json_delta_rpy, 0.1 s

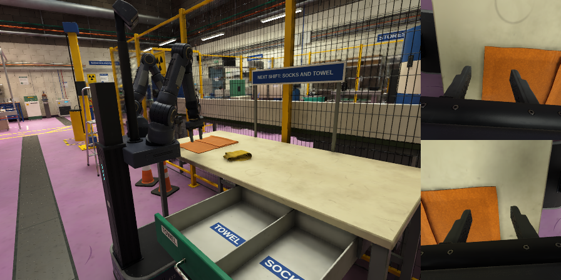R 332 -98 916, 8 0 -100, -100 -1 -8, 60. L 329 152 915, 7 0 -100, 100 1 7, 60. Base. Camera -467 -1253 1249, 60 76 -24, 78 -63 -5

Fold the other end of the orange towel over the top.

{"right": {"position": {"x": 1.8, "y": 0.0, "z": -13.4}, "rotation": {"roll": 0.0, "pitch": 0.1, "yaw": 0.0}, "grip": 0.49}, "left": {"position": {"x": 1.1, "y": 0.4, "z": -13.4}, "grip": 0.49}}
